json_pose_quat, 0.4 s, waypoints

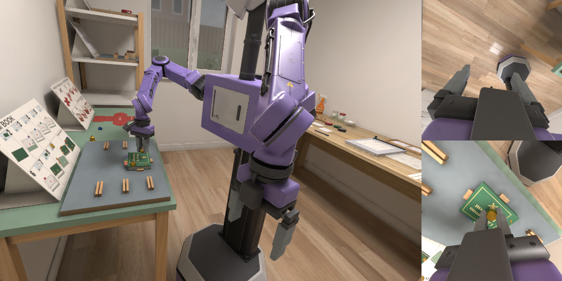R 355 -291 844, 0 -1 -100, -57 82 -1, 23. L 425 418 996, 0 0 -100, 0 -100 0, 94. Base. Camera 704 587 1294, -60 -70 -38, -78 62 10
{"right": {"position": [0.355, -0.291, 0.844], "rotation": [0.004, 0.300, -0.954, 0.006], "gripper": 0.023}, "left": {"position": [0.425, 0.418, 0.996], "rotation": [0.001, -1.000, 0.000, -0.001], "gripper": 0.094}, "base": [0.000, 0.000, 0.000]}

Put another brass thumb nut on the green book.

{"right": {"position": [0.371, -0.227, 0.846], "rotation": [-0.001, 0.320, -0.948, -0.001], "gripper": 0.000}, "left": {"position": [0.426, 0.418, 0.996], "rotation": [0.000, -1.000, 0.000, 0.000]}, "base": [0.000, 0.000, 0.001]}
